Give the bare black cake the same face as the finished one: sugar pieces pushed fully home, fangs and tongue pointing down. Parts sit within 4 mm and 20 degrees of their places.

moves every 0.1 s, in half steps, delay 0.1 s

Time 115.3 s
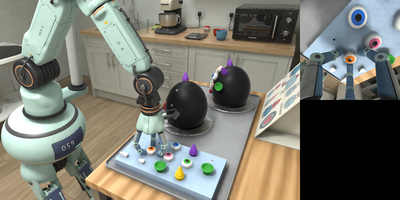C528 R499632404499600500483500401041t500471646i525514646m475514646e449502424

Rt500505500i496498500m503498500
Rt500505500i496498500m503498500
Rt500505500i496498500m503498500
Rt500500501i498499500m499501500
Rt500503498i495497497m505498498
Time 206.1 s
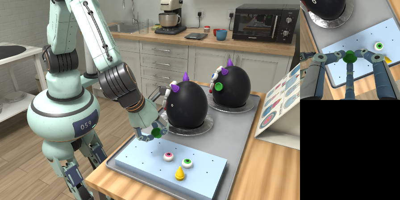C528 R503611406541582540518536408028t500479645i518510646m479512646e442505436

R493494556528506474500
R493494556528506474500
R494494558528506474500
R496496556528506474500
R499496557526506472500
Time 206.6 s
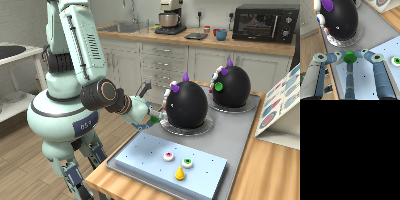C528 R503609422562557555524552418028t500479645i518510646m479512646e440505434

R501498557525506474500
R503502552523506475500
R507504545520504478500
R513504537515504483500
R516506529510504490500
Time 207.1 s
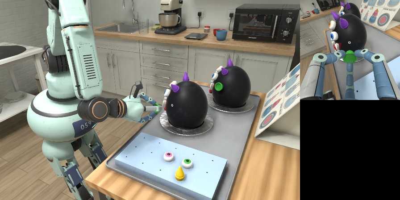C528 R505608435574531559532561428028t500479645i518510646m479512646e443510429

R515506522506502494500
R514506514503500497500
R510504507
hold
hold
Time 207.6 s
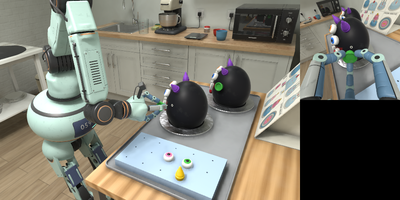C528 R508609438576527560534562429028t500479645i518510646m479512646e446512429

hold
R507500502
R514502503t500525486i467482476m534481476
R517504506500502500500
R515504507
R511504509
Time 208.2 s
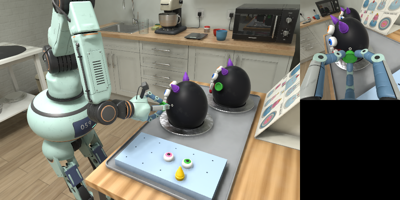C528 R511610439576527559533562429028t500479645i518511646m479512646e448513429

R508504506
R508502506
R510502507
R511504509
R512506510
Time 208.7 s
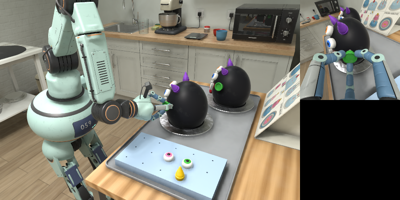C528 R514611441576527559533562429028t500479645i518511646m479512646e450514430

R514506512
R514506512
R511504509
R510504507
R511504509
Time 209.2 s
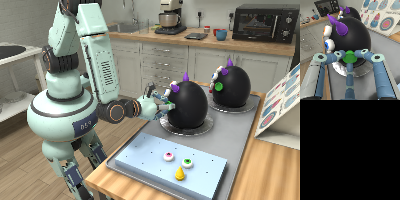C528 R516612443576527559533562429028t500479645i518511645m479512645e452514431

R512504510
hold
Ri467481476m533481477
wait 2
R508504506
R503502503
R499500499
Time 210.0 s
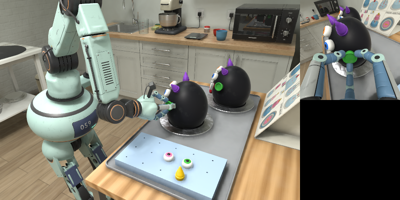C528 R516612443576527559533562429028t500479645i518510645m479511645e452514431

R494498497
R493498496
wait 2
Rt500514494i482490490m518490491
Rt500501500i499500500m501500500
Rt500498500i502501500m498501500
Rt500496500i503502500m497502500
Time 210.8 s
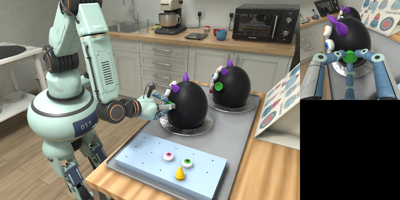C528 R516611443576527559533562429032t500477646i520511646m478512646e451514431

Rt500494500i506504500m495503500
Rt500493500i507504500
Ri505503500m498502500
Rt500497500
R493498496t500499501
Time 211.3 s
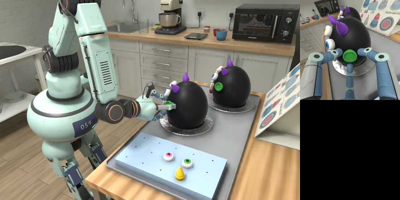C528 R515611443576527559533562429046t500469646i527515646m473515646e451514431

R479492484
R474486472497498506500
R481484466491494514500
R500484462487492521500m499500500
R518488455482492528500
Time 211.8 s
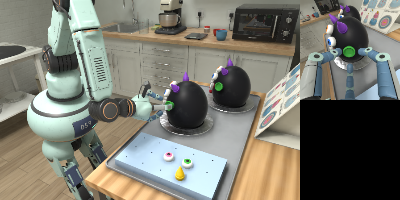C528 R511609437572534560531561427046t500469647i527516646m473516646e446509432

R535494453481492532500
R546498453478494532500
R555500456477494531500
R560502459477494531500
R562506460477496531500
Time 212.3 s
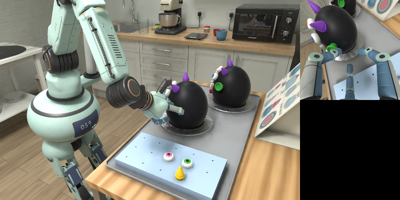C528 R521608425554564555520554418047t500469647i527516646m472516646e450508437

R565506461475498529500
R567508463474500528500
R567510466474500528500
R566510470472500526500
R564512472472500526500
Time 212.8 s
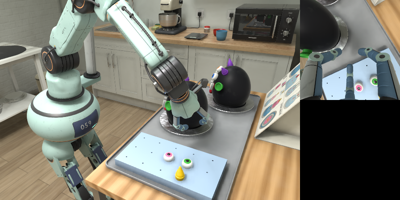C528 R538611414531587538509537408047t500469647i527516646m472516646e463517439

R561514475471500525500
R560514479471500525500
R553512483471502522500
R547514486474502519500
R537512490478502515500
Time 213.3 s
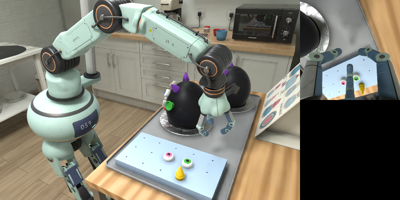C528 R554615407509599513502513401047t500469647i527516646m472516646e477534442

R527510491483502511500
R520508495486500508500
R511506497491500505500
R507504499494500503500
hold
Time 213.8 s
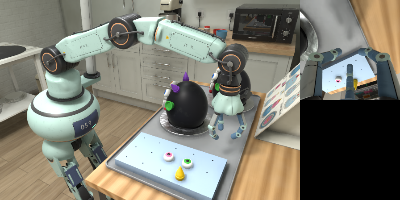C528 R559617405500600501501501400047t500469647i527516646m472516646e483543444

hold
hold
B499498500
B496493500
B493487500
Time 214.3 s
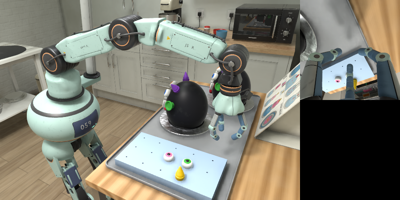C528 R559618405500600500501500400047t500469647i527516646m472516646e482543444

B489480500
B486474500
B485470500
B484468500
B483467500
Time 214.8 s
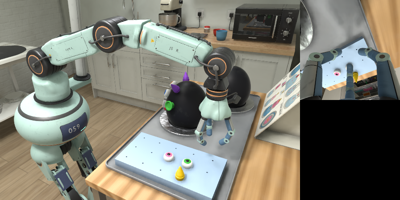C528 R544617397500600500501500400047t500469647i527516646m472516646e468543436

B483467500
B484470500
B487475500
B490480500
B493487501
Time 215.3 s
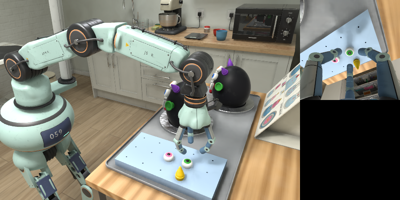C528 R529617389500600500501500400047t500469647i527516646m472516646e453543428

B496493501
hold
hold
hold
hold
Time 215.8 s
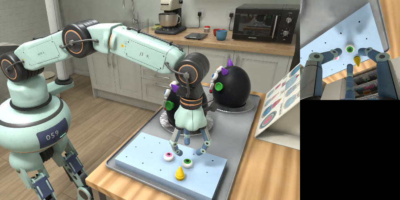C528 R528617388500600500501500400047t500469647i527516646m472516646e451543427

hold
hold
hold
R500520500t500501500
R497540500t500507498i492496498m508496498
R497548500t500502500i498499500m503499500
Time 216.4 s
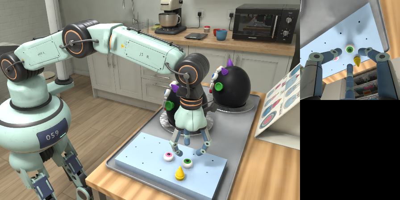C528 R527620388500600500501500400046t500469647i527516646m472516646e451544427

R499544499t500508498i490494497m510495497
R500538500t500498501i502501501m498501501
R500526500m498501501
R500516500
R500510500m498501501
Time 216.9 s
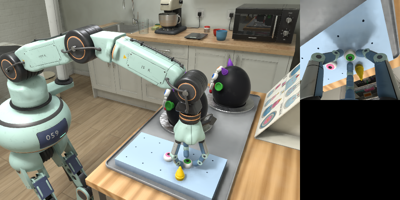C528 R527630388500600500501500400039t500472646i524514646m476514646e452548426

R500506500
hold
hold
Rt500505500i496498500m504497500
hold
Rt500505500i496498500m504497500
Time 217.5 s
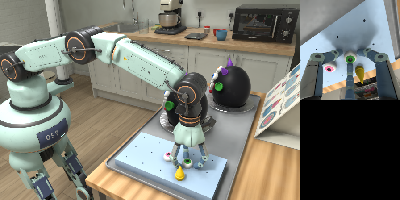C528 R527631388500600500501500400038t500474647i523514646m477513647e452548426

Rt500505500i496498500m504498500
Rt500505500i496498500m505498500
Rt500501500i500499500m502499500
Rt500504498i494496497m506496497
Rt500508496i489493495m511493494
R500498500t500511495i486492493m514492493
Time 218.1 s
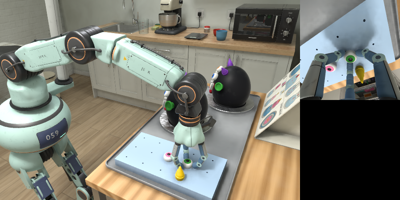C528 R527631388500600500501500400030t500478647i520512646m480511647e452548426

R500482500
R500468500
R500462503499496501500
R500460508496494504500
R497454520490488504500
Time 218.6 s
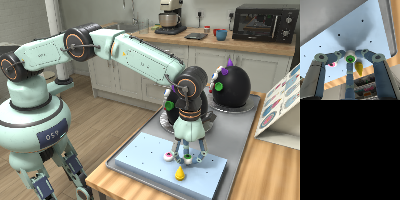C528 R527624388500600499503499400028t500479646i519511646m481511646e452544427

R495446532486482505500
R492438546481476509500
R490434559478472512500
R488436566477470511500
R488436572477470511500
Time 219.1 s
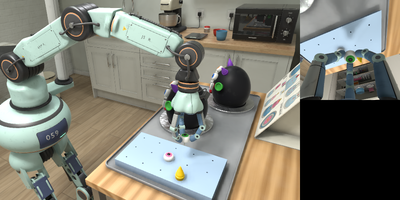C528 R525609399495598482524484404028t500479646i519511646m481511646e448526440

R488440575479470509500
R485444575480470511500
R484448576480470511500
R484450579479470509500
R484454582479470509500
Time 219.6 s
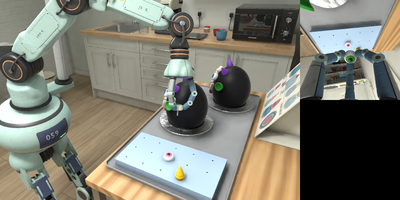C528 R520593419495592460552468421028t500479646i519511646m481511646e440511456

R484458582479470509500
R484464582479470509500
R484470579479470509500
R485476580477468508500
R485484580479470507500
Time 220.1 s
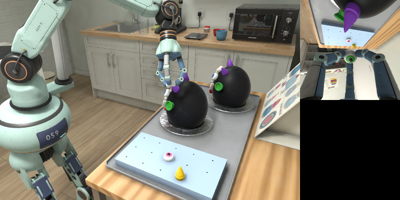C528 R515583440502581441574459447028t500479646i519511646m481511646e433503469

R488494580480470508500
R491504578480470508500
R494514578479468507500
R495522576479468507500
R498528574480468508500
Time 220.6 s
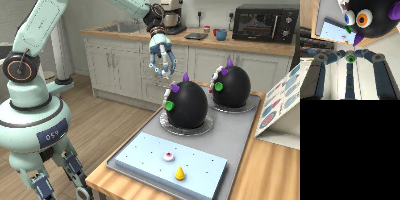C528 R513583461517568429588456480028t500479646i519511646m481511646e431502480

R498532571481468507500
R500536566480468505500
R503538561480468505500
R506540555480470505500
R507540548480470505500
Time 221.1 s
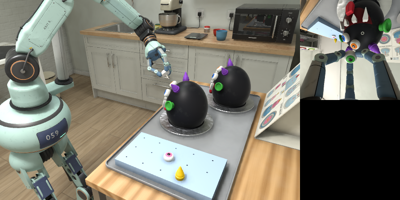C528 R514592479536555425591461516028t500479646i519511646m481511646e433507491

R508538537483472505500
R509532524484476504500
R510526510489480503500
R510520499493486501500
R512514492496492501500
